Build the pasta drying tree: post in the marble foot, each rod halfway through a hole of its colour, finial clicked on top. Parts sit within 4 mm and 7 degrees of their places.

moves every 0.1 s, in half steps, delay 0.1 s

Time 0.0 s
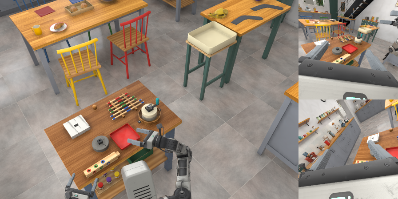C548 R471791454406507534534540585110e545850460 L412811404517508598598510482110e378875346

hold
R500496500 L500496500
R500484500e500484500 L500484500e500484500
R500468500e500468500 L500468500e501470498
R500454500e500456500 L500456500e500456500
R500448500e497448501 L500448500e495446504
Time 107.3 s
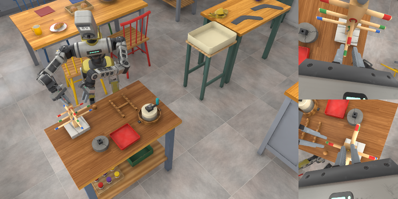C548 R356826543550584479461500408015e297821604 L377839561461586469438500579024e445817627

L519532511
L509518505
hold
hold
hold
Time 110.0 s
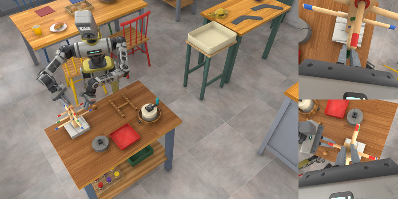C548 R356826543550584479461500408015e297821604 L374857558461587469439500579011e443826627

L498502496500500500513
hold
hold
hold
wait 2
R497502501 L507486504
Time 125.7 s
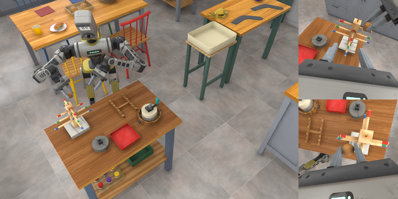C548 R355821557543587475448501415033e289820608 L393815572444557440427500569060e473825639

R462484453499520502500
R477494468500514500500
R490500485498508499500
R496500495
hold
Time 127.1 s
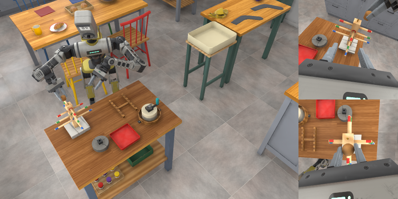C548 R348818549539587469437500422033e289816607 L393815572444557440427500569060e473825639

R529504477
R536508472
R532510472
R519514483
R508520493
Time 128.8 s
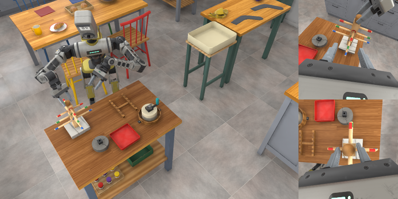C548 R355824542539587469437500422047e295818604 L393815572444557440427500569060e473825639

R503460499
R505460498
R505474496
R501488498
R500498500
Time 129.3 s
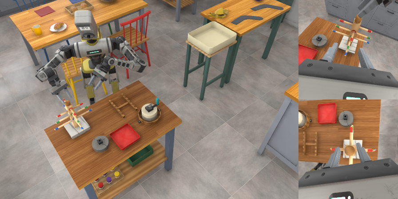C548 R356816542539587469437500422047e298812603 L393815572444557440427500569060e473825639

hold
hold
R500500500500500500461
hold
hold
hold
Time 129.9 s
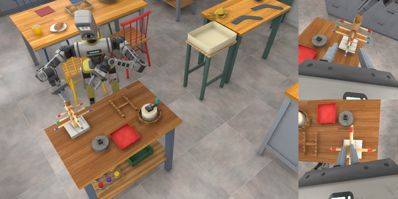C548 R356816542539587469437500422006e298812603 L393815572444557440427500569060e473825639

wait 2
R500510500
R498520499
R498524499
R500524500
R498532499
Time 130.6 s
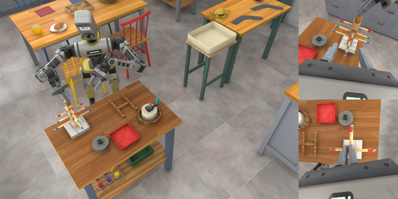C548 R356818542539586468437500422006e297814603 L393815573444557440427500569060e473825639

R498540499
R499548497
R499556497
hold
hold
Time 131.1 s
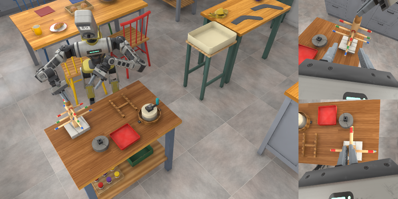C548 R356818542542584465437499422006e295815604 L394815573444557440427501569060e473825639

hold
R498540496
R498522496
R500502496
R499482497
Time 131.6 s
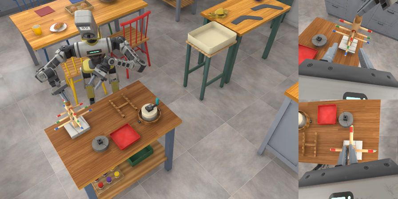C548 R356818542540586467437500422006e296815604 L394815573444557440427500569060e473825639

R493462505
R482448515
R464444530
R449444542500500500540e459468520
R440452549500500500540e440466533
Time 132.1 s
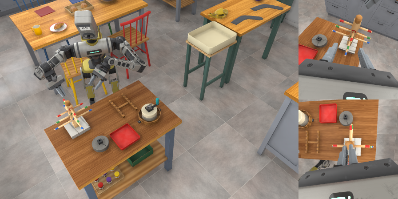C548 R351807546539587469437500422006e296809604 L394815572444557440427500569060e473825639

R441466547500500500540e438468536
R454480536502500501538e452478532
R470490524e469488522
R486496513
R495500504
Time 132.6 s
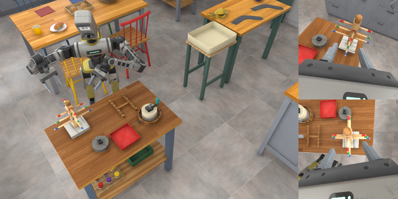C548 R339800556539587469437500422079e283802612 L393815572444557440427500569060e473825639

hold
hold
hold
hold
hold
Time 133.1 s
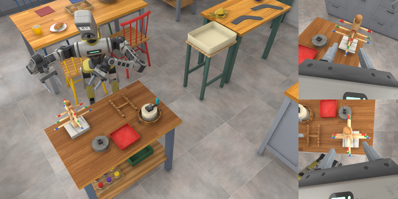C548 R338800556539587469437500422079e283802612 L393815572444557440427500569060e473825639

hold
hold
hold
hold
hold
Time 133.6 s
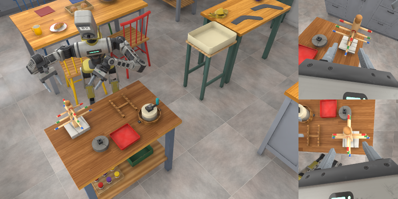C548 R338800556539587469437500422079e283802612 L393815572444557440427500569060e473825639

done
